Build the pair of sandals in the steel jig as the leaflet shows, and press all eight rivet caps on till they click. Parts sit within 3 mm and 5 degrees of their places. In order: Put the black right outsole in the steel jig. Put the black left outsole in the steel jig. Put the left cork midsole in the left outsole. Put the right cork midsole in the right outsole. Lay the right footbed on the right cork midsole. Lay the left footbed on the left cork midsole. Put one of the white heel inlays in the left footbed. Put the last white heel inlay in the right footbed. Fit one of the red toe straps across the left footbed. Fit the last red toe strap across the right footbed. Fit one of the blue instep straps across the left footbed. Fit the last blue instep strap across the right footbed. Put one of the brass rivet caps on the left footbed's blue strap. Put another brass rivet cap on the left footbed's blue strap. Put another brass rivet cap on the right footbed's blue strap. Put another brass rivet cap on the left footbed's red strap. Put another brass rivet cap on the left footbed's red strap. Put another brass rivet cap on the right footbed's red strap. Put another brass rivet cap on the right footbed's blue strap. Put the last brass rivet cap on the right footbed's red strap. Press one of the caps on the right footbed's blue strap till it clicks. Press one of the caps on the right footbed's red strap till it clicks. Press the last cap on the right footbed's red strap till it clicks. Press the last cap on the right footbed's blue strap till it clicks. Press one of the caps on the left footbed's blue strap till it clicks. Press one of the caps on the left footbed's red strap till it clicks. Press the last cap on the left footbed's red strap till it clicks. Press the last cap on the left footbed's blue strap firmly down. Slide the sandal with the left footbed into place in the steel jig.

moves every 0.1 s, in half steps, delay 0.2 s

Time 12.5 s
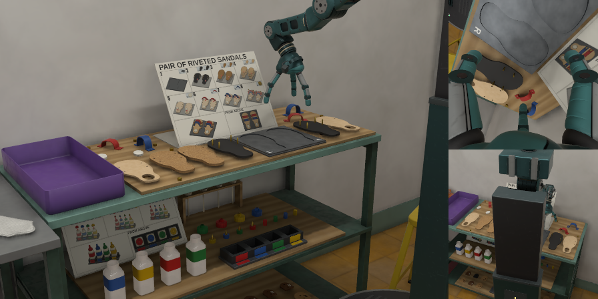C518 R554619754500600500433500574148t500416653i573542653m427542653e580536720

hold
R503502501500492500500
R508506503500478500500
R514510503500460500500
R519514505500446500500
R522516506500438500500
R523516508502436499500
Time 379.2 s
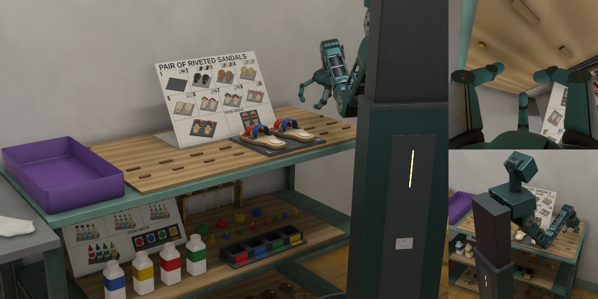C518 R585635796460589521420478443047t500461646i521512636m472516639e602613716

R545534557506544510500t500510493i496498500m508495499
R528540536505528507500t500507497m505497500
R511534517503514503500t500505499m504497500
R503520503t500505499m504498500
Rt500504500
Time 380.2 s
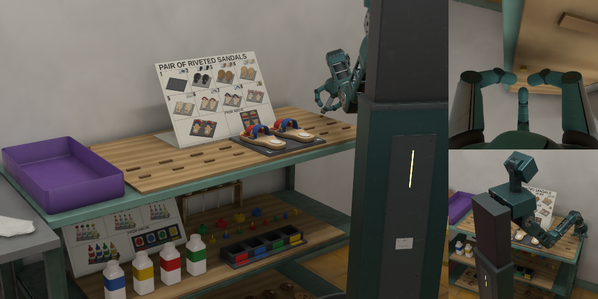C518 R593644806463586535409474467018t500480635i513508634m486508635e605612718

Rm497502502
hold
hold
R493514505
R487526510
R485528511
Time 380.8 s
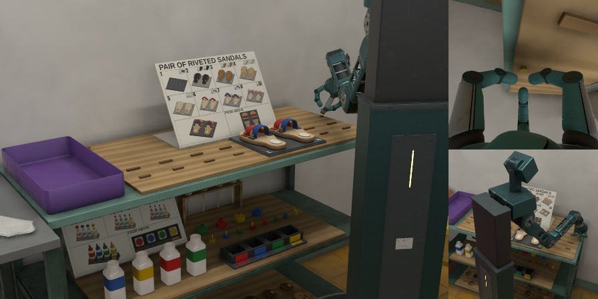C518 R593644807463586536409474467022t500480637i516510637m484510637e604612718

R489522511
R494516507
R497510503
hold
R498502501
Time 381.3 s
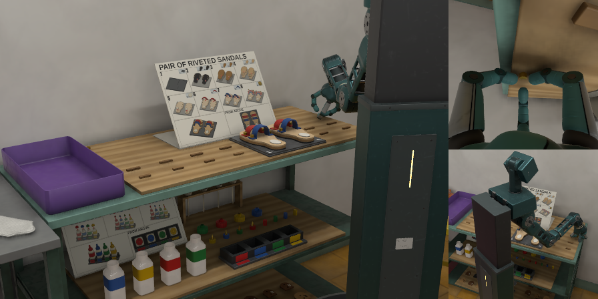C518 R590650809463586535409474467022t500480637i517510637m483510637e603611719

hold
hold
Rt500506500i496497500m505497500
hold
Rt500501499i499500499m501499499
Rt500502498i496498497m504498497
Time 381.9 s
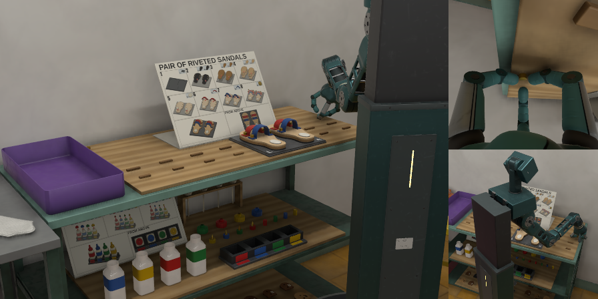C518 R590650809463586535409474467015t500485637i514508637m487508637e603611719

Rt500505496i493496495m506496495
Rt500507496i490494494m509495494
Ri491495495m505497497
Rt500503498i495497497m499500501
Ri496498497m496502503
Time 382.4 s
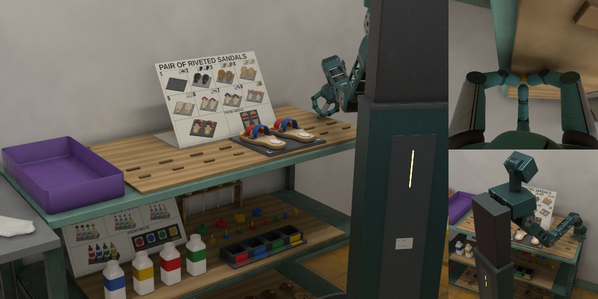C518 R590650809463586535409474467008t500485636i514508636m495503631e603611719

Rt500502498
hold
Rm503498501
Rm494504505
hold
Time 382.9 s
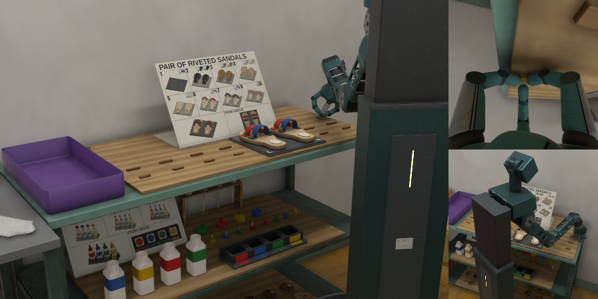C518 R590650809463586535409474467010t500485636i514508636m492505634e603611719

Rm493504505
Rm493504504
Rm493504504
Rm493504504
Rt500503499m493504503
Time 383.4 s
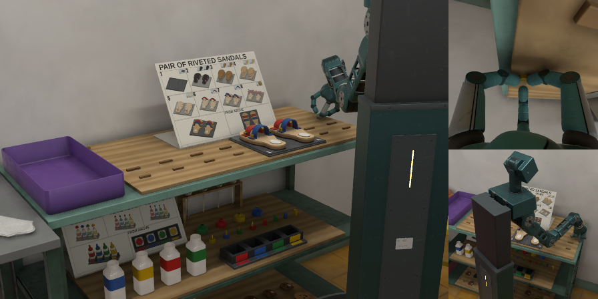C518 R590650809463586535409474467018t500485636i514508636m482511641e603611719

Rm493504503
hold
hold
R498482494499496498500m484509503
R491464484498490496500m484509503
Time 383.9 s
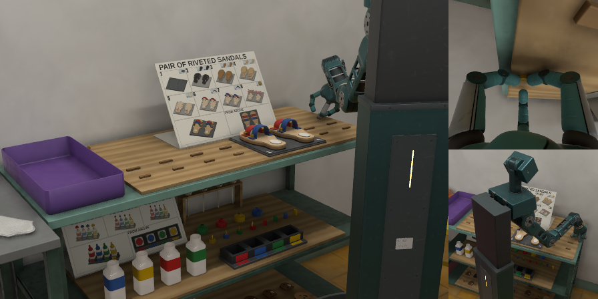C518 R590650809463586535409474467025t500485636i514508636m473516645e603611719

R476458458498474494500m484509502
R465466430496458491500m488507501
R455474412495448489500m491505502
R454478409494444490500m494504502
R453482407495442493500
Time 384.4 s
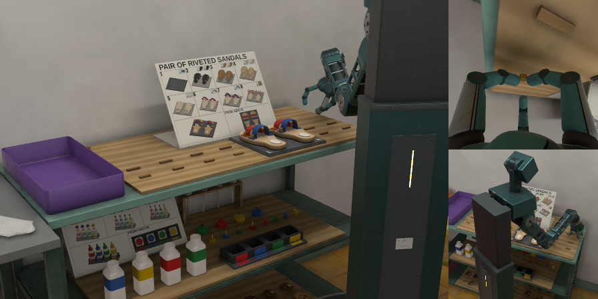C518 R583641796461589523420479444041t500485636i514508636m452528649e602615714

R451482408495440498500
R453482407494440500500
R454480409494440502500
R454480409496442506500
R451482408495442509500
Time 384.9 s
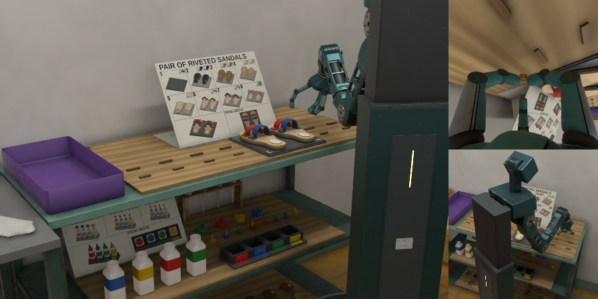C518 R570636769458590496462478410044t500485636i514508636m448530651e600620705

R455482411496444510500
R458484420496450512500
R468488438496462510500
R478492457497474508500
R489496479498486505500
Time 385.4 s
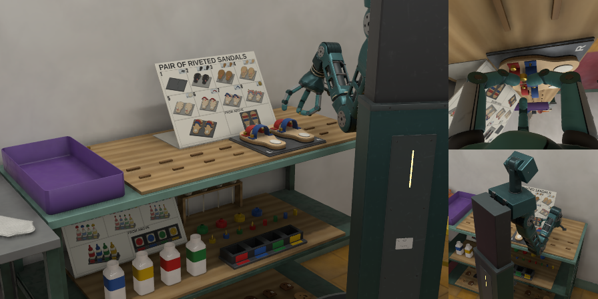C518 R560632750456587477501475403044t500485636i514508636m448530651e600622700

hold
hold
hold
Rm496503501
hold
Rm496503501
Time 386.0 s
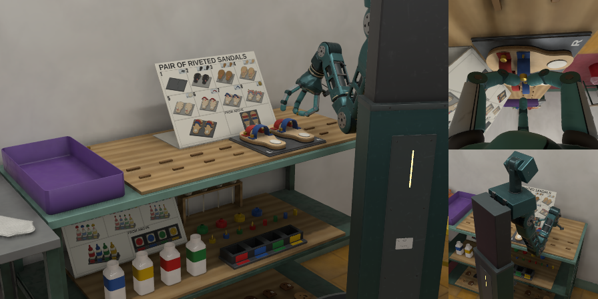C518 R559631747456586474507474404045t500485636i514508636m446531651e600623699

Rm495503501
hold
Rm495503501
Rm495503500
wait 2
R498512501
R497526499
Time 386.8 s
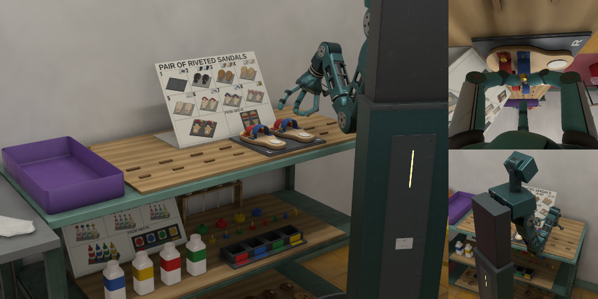C518 R559631747456586474507474404053t500486636i514508636m436537653e600623699

R497534499
R500536500
R500532500
R502528499
R500518500
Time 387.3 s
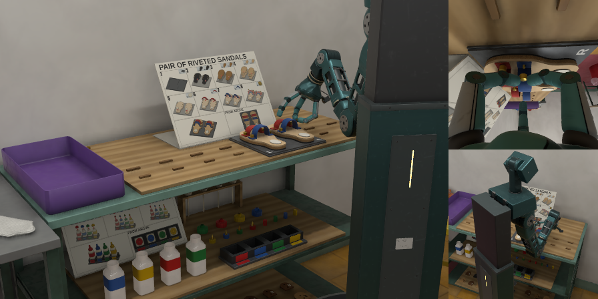C518 R559639747456586474507474404053t500486636i514508636m436537652e601625694

R500512500
hold
hold
hold
hold
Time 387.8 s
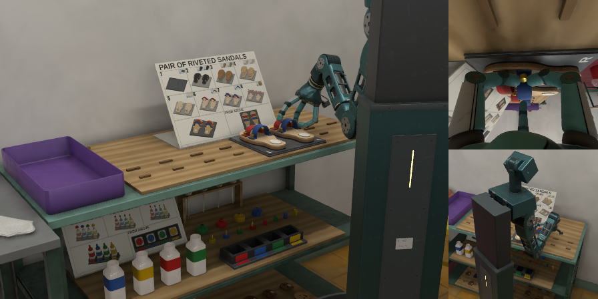C518 R559642747456586474507475404053t500486636i514508635m436537652e601625693

R500504500
hold
hold
hold
Rt500501499i498499498m501500500
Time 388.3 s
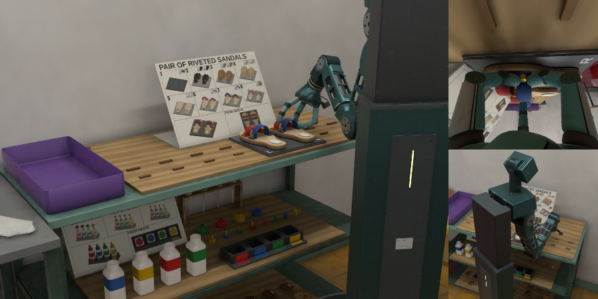C518 R559642747456586474507474404053t500485636i514508636m436537652e601625693

hold
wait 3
Ri498499499
hold
hold
Rt500497502i501501500
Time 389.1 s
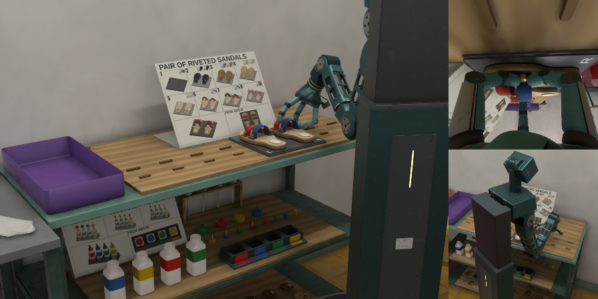C518 R559642747456586474507474404052t500485635i514508635m437537652e601625693

hold
Rt500497502i502501501
Rt500497502i502501501
Rt500497502i502501501
Rt500497502i502501501
Ri502501501
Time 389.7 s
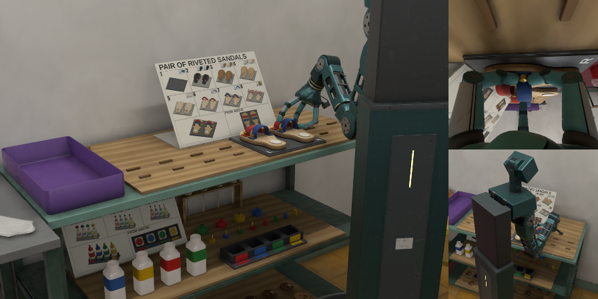C518 R559642747456586474507475404057t500481638i516510636m437537652e601625693

Rt500497501i502501501
Ri502501501
Ri502501501
Ri502501501
Ri502501501
R500498500t500478506i514508506m496502501
R500488500i514508506
R498474501t500477504i515508505m495503500
R499462503t500477502i515509503
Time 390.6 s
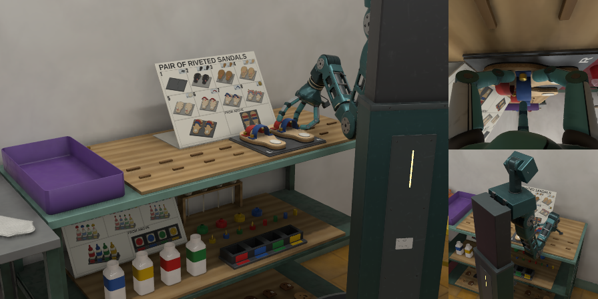C518 R559641747456586474507475404078t500468641i529516643m433539653e601625693

R497452503t500477500i516509502
R498454501t500481500i516509501
R499464498t500488501i516509500
R501480497t500492502i516509499
Rt500493501i515509498
